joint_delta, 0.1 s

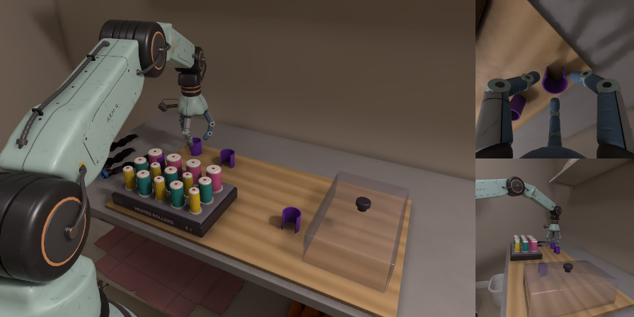R joints -9 57 49 -1 66 6, 653 105 70, 0 0 -100, 100 6 0, 55, tips 0 -35 146, 31 18 146, -30 18 146. Torso joints 277. Base. Camera -234 -344 578, 81 27 -51, 32 -95 0

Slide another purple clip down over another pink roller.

R500507503500489500492t500503500i496498499m504497499
